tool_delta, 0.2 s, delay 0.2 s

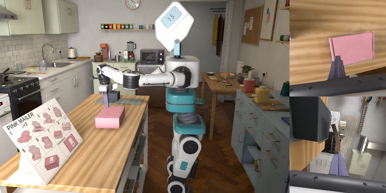R -260 496 2182, -97 9 21, -9 -100 2, 0. L -247 483 1452, 2 98 21, 7 -21 98, 0. Base. Camera 640, 0 28 96, 100 0 0

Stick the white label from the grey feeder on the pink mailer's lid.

R485542497500500500501 L500500500 B500500500
